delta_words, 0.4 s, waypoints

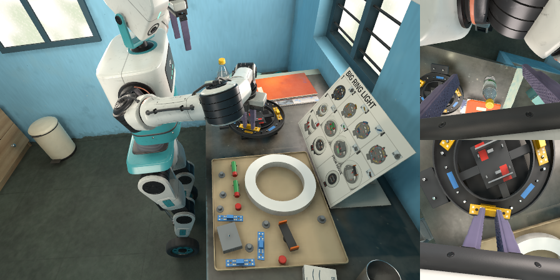R 79 689 742, 5 99 11, 91 0 -42, 21. L -169 447 1037, 0 100 0, -41 0 91, 128. Base. Camera 789, -8 71 70, 99 11 0

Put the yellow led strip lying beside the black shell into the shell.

R left 4 down 2 away 5 tipaway 0 close 21 L left 1 B499500500
